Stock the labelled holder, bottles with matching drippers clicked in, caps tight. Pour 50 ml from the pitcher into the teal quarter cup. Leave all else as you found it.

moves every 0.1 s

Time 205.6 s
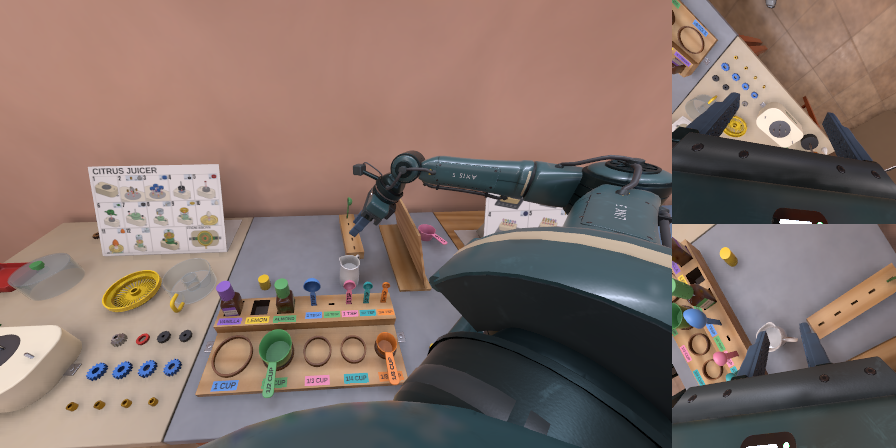C538 R513596372453587516535501594041e600541318 L375543249500600500423500436110e382516180 E460538

R493500565502546503500
R494501568503546502500e472507527
R496503570504546501500e464506531
R499505570504542501500e459506530
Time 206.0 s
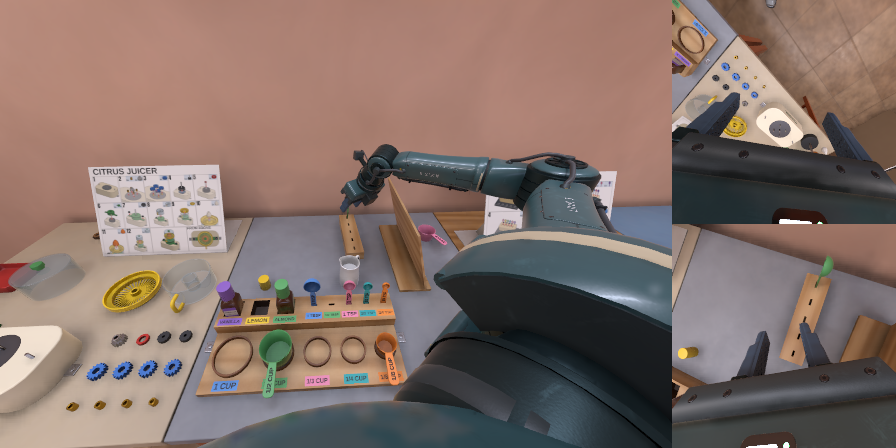C538 R511597401471585545585501553041e589544329 L375543249500600500423500436110e382516180 E460538

R501508569503538500500e453508529
R503510561503530500500e455507524
R505511550503521500500
R506510536502514499500
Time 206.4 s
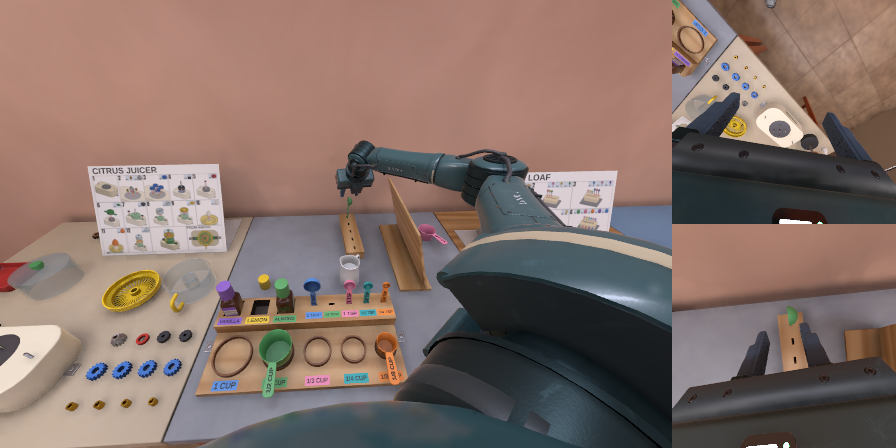C538 R513600425491583555599501516041e571546339 L375542249500600500423500436110e382516180 E460538

R505508524501508499500
R503505513501504499500
R501503505
R500501501
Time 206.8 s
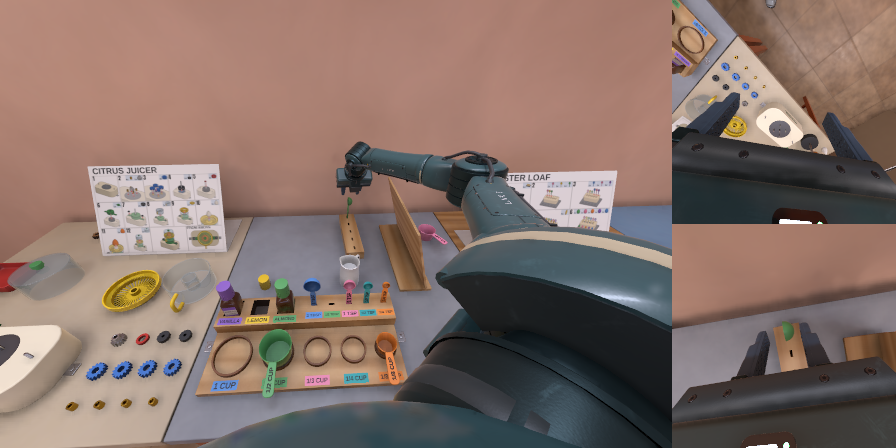C538 R513602429494583556599500510041e564548341 L375542249500600500423500436110e382516180 E460538

hold
hold
R500503501
R500509503
R499517506
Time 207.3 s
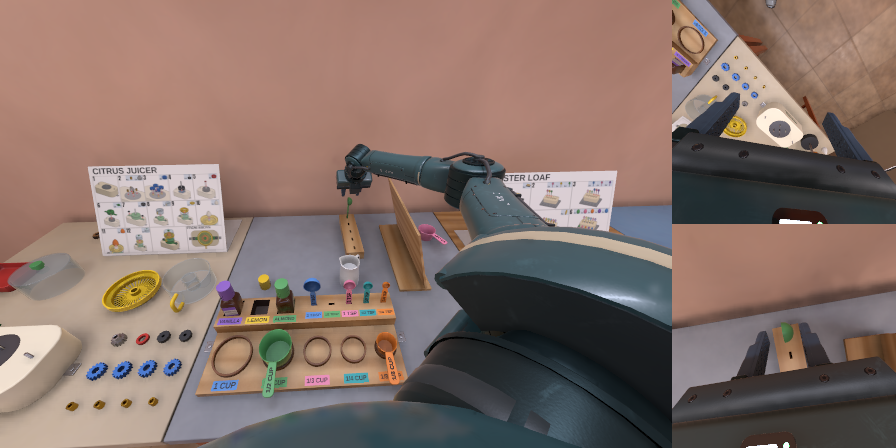C538 R514604431495583556599500510041e564548342 L375542249500600500423500436110e382516180 E460538

R498524508501499501500
R499527508
R500525507
R499519505500500500500
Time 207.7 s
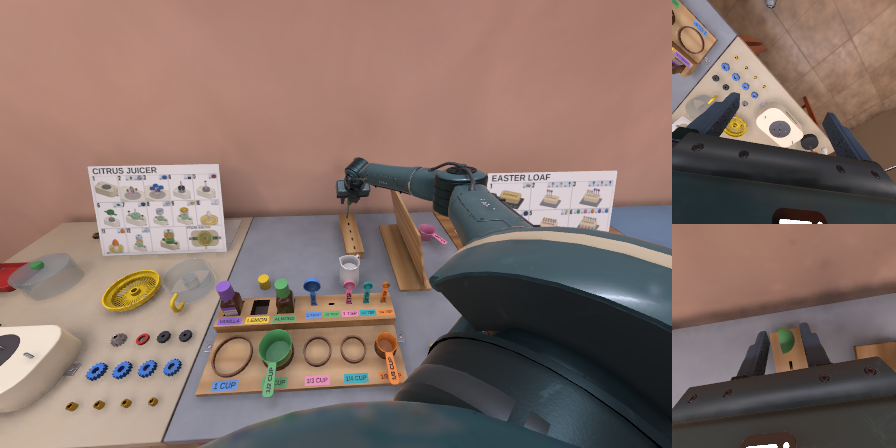C538 R513615434493582556599500511041e559553342 L375542249500600500423500436110e382516180 E460538

R499513504
R500507503
hold
hold
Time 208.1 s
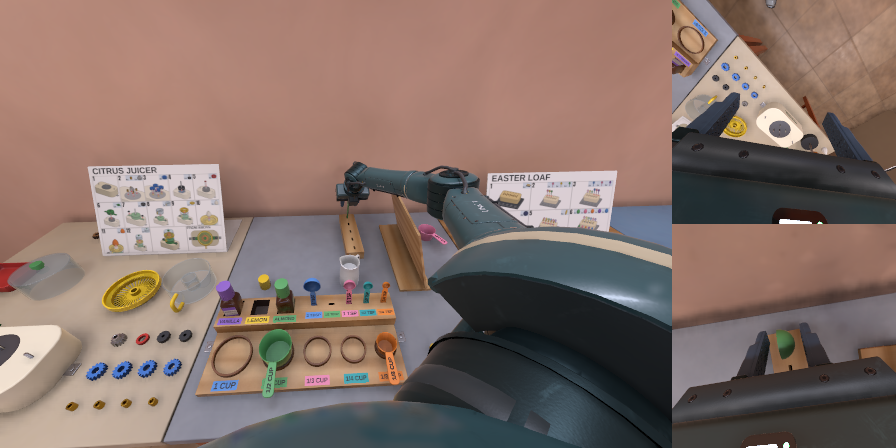C538 R513617435493582556599500511041e556555342 L375542249500600500423500436110e382516180 E460538

R500500500500500500460
hold
hold
hold
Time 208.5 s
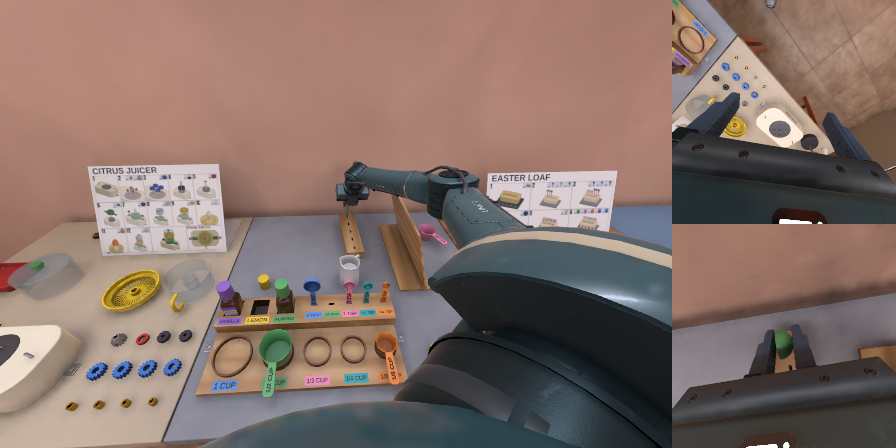C538 R513618435493582556599500511018e556555342 L375542249500600500423500436110e382516180 E460538

hold
hold
hold
R500497500
R500491500
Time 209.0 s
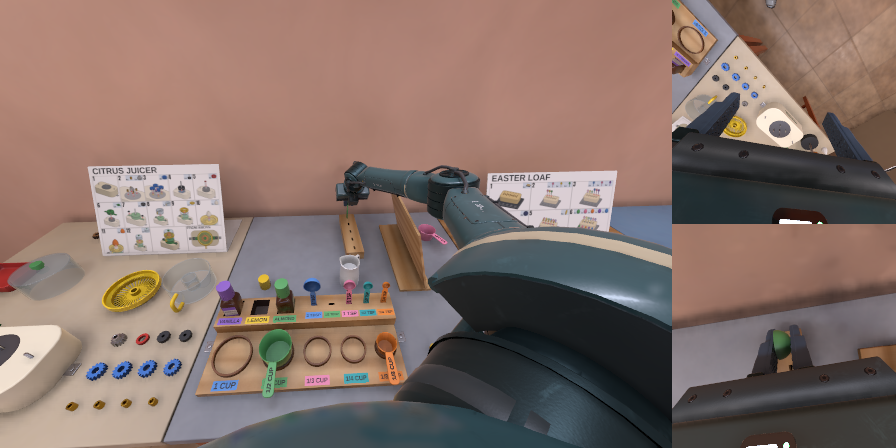C538 R513617435493582556599500511017e557555342 L375542249500600500423500436110e382516180 E460538

R500483500
R500475500
R492472487500496500500
R481474466500489500500
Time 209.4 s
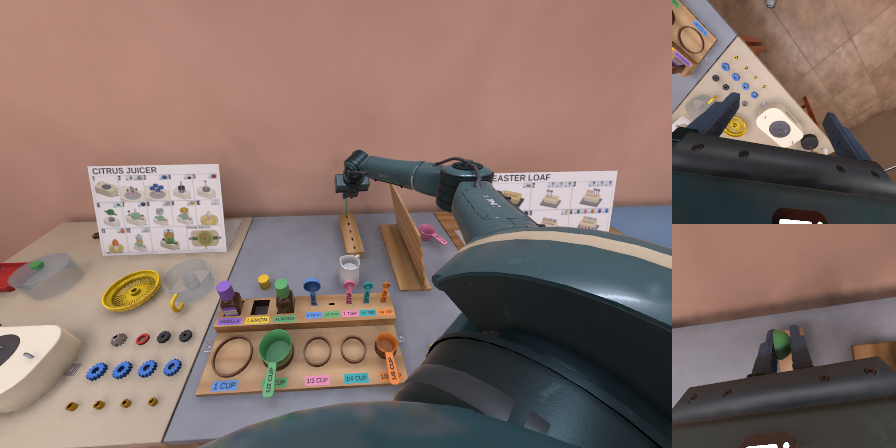C538 R511606431491582556599500515017e560551342 L375543249500600500423500436110e382516180 E460538

R474481447500481500500
R474490435499474500500
R476496430499468500500
R478499427499464500500
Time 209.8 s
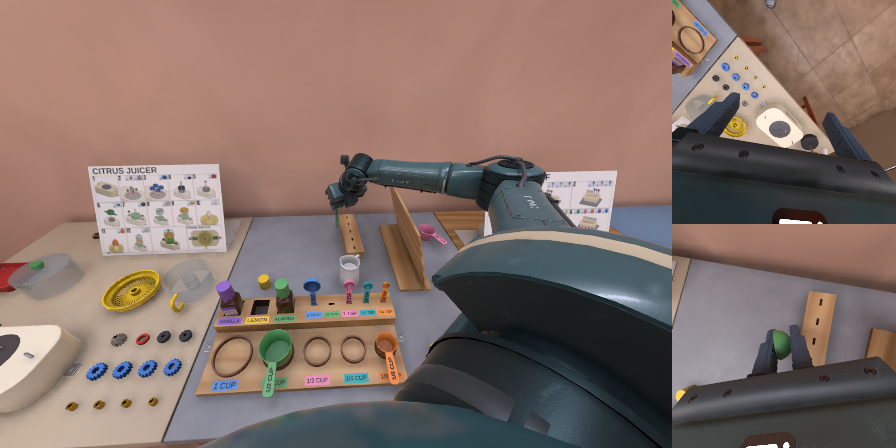C538 R500602404471582549585499553017e577548336 L375542249500600500423500436110e382516180 E460538

R482499425499462500500
R485499424499460501500
R488499423499460501500
R492500422499461500500
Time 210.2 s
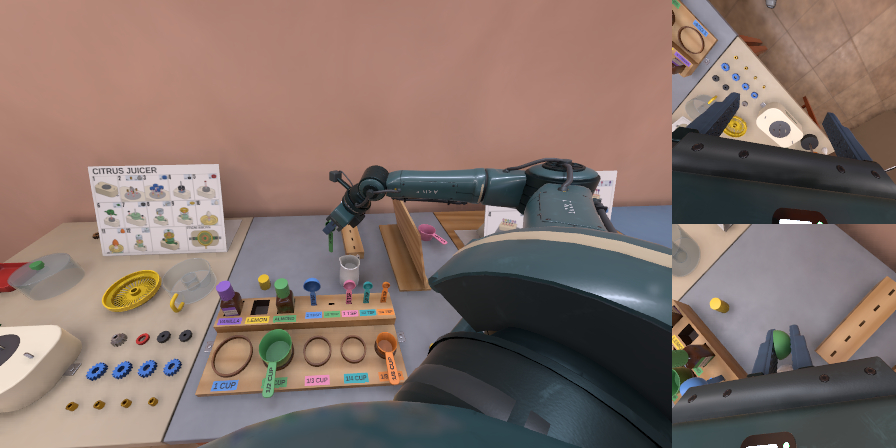C538 R494602372449582525544499590017e589545329 L375542249500600500423500436110e382516180 E460538

R495500423499464500500
R498501426499469500500
R500503434499475500500
R502505445499482500500
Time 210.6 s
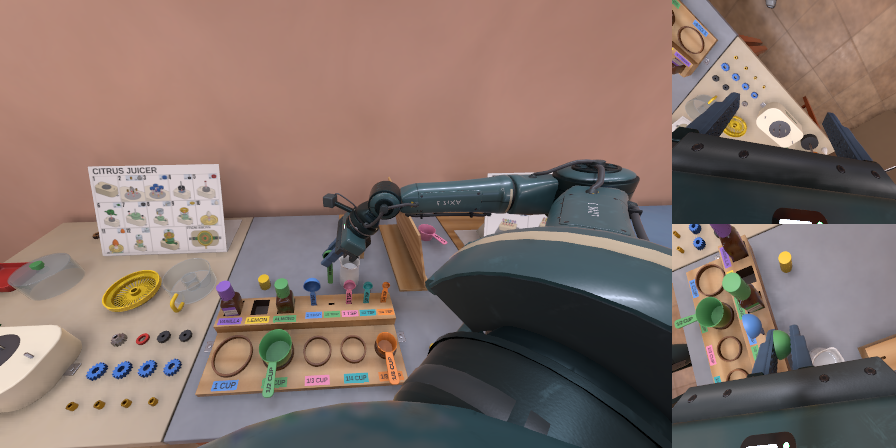C538 R494603343444583503504499600017e596543323 L375542249500600500423500436110e382516180 E460538

R502508461499489500500
R502510476499493500500
R501508488
R500504496
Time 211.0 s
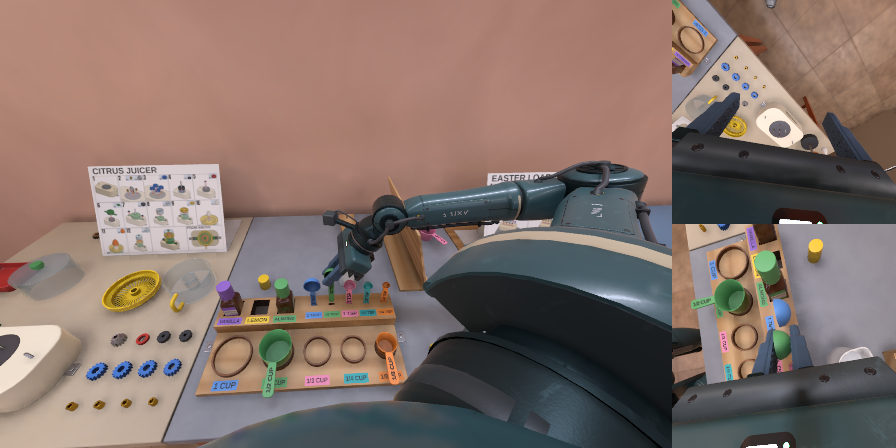C538 R494606333444583497495500600017e597543321 L375542249500600500423500436110e382516180 E460538

hold
R500500500
hold
R500501500
R500504501
R500505501501499500500
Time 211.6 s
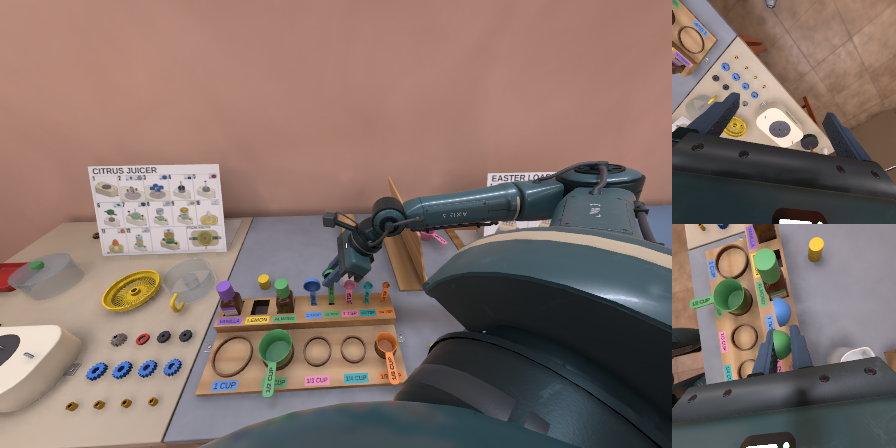C538 R494607334444583497495500600017e597543322 L375542249500600500423500436110e382516180 E460538

R500505501
R500504500500500500500
R500503500
R500504500
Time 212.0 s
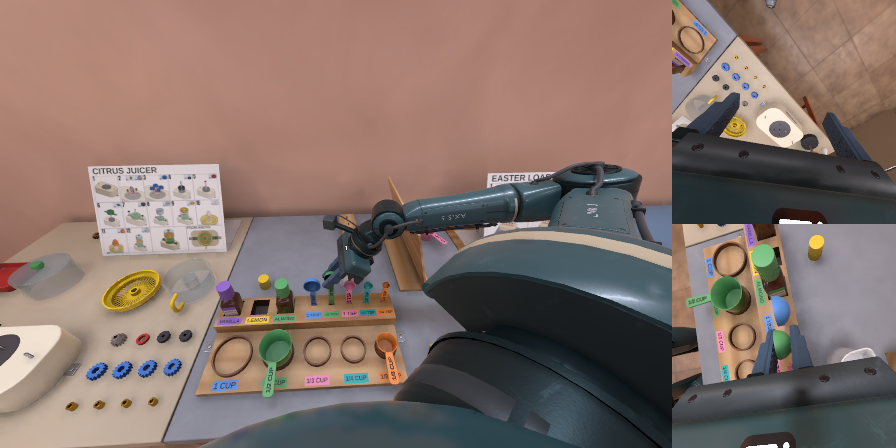C538 R494609334444583497495499600017e597544322 L375542249500600500423500436110e382516180 E460538

R500505500
R500506500
R500506500
R500506499
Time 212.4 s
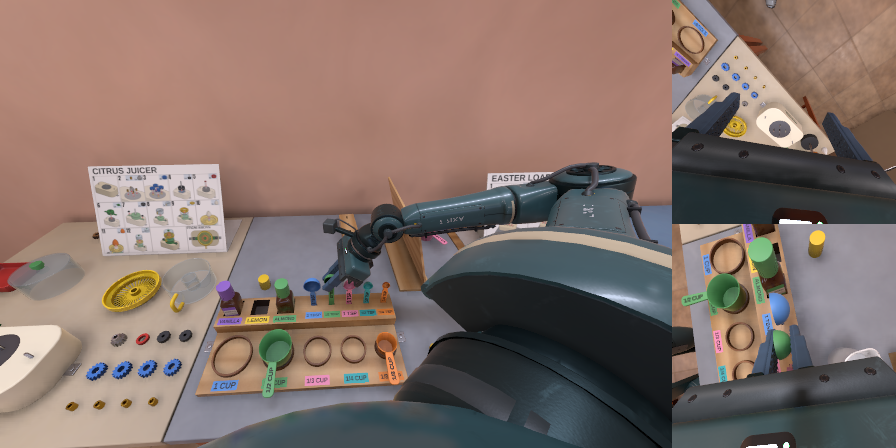C538 R494611334444583497495500600017e596544322 L375542249500600500423500436110e382516180 E460538

R500505499
R500505500
R501506500
R501506500
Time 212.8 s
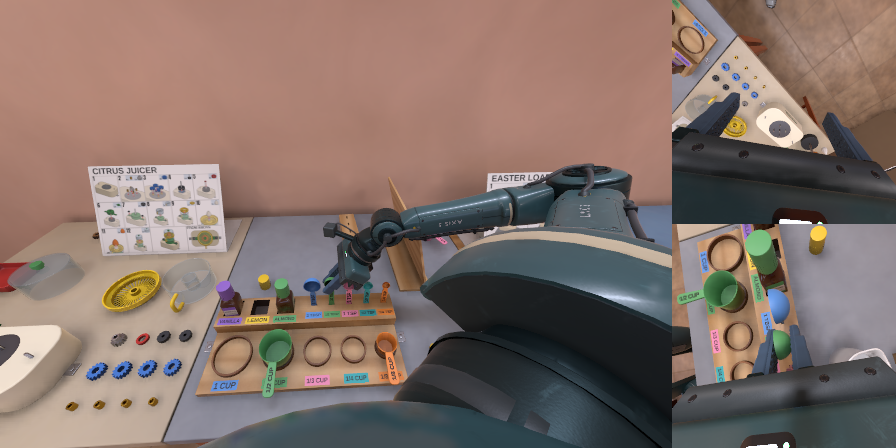C538 R495614334444583497495500600017e596545323 L375542249500600500423500436110e382516180 E460538

R500506500
R500505500
R500504501
R500503501
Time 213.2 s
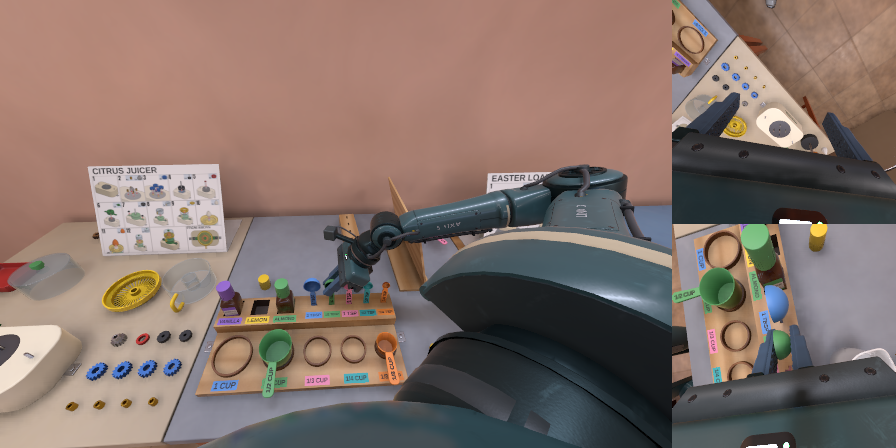C538 R495616334444583497495500600017e596545323 L375542249500600500423500436110e382516180 E460538

R500504500
R500504500
hold
R500500500
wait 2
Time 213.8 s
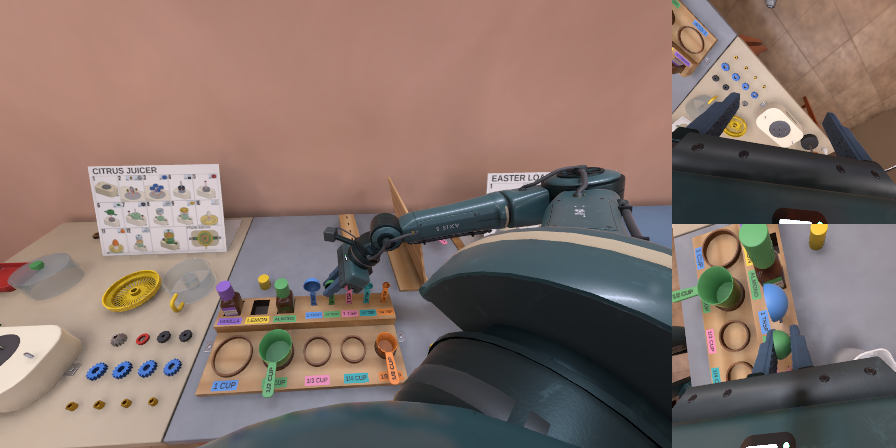C538 R495616334444583497495500600017e595545323 L375542249500600500423500436110e382516180 E460538

hold
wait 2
R500500500500500500511
hold
hold
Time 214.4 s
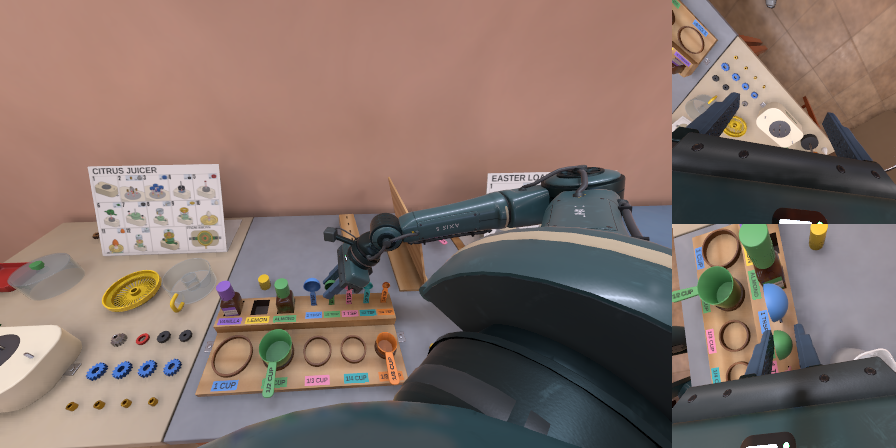C538 R495616334444583497495500600028e595545323 L375542249500600500423500436110e382516180 E460538

hold
R500498500
R502492500
R505484500
R509474500
